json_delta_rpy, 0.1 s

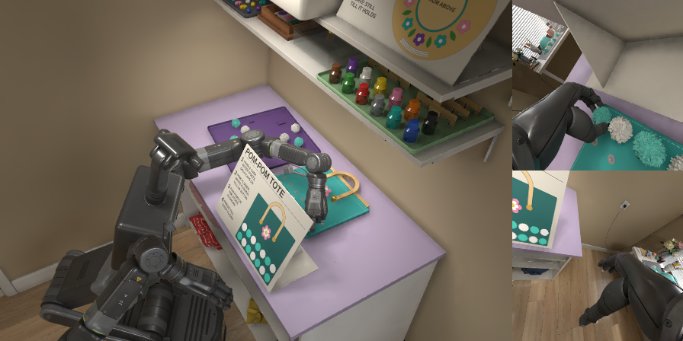R 320 -346 1044, 0 0 -100, 100 0 0, 96, tips 15 -12 123, 21 106 124, 4 106 125, -13 107 122, -28 104 102. L 610 72 852, 0 0 -100, 6 100 0, 28, tips 15 -26 124, 25 -69 125, 6 -69 125, -10 -43 56, -22 -42 51. Base. Camera 514 -955 2060, -6 73 -68, 100 6 -3

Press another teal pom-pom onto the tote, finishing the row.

{"left": {"position": {"x": 0.1, "y": -0.1, "z": -3.0}, "grip": 0.14, "thumb": {"thumb_x": -2.1, "thumb_y": 16.1, "thumb_z": 7.0}, "index": {"index_x": 0.5, "index_y": -8.2, "index_z": 2.9}, "middle": {"middle_x": 0.2, "middle_y": -6.9, "middle_z": 2.9}}}
